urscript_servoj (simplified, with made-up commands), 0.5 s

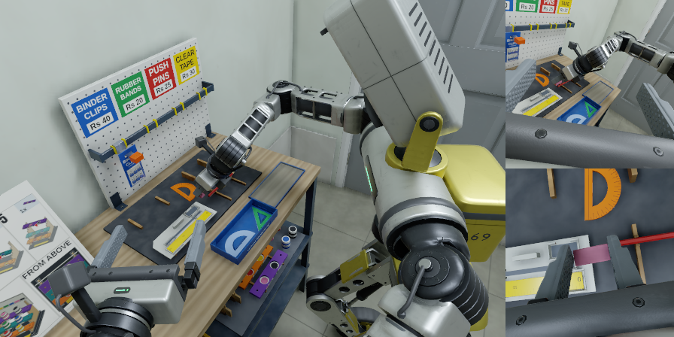R joints 85 36 -90 108 -129 92 95, 521 -165 87, 53 -24 -82, -41 -91 0, 38. L joints 53 45 -6 88 -50 88 -36, 448 222 363, 5 -100 -7, -99 -6 11, 110. Torso joints 334. Base. Camera 265 491 712, 12 -76 -63, -99 -11 -5
right: servoj([1.4905, 0.6325, -1.5745, 1.8775, -2.2593, 1.6028, 1.6666])
right: rq_move(167)
left: servoj([0.9221, 0.7775, -0.0999, 1.5440, -0.8771, 1.5339, -0.6244])
left: rq_move(0)
set_torso([0.334])
set_base([0.000, 0.000, 0.0000])

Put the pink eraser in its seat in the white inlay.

right: servoj([1.4866, 0.4590, -1.5677, 1.7858, -2.2525, 1.6835, 1.7640])
right: rq_move(174)
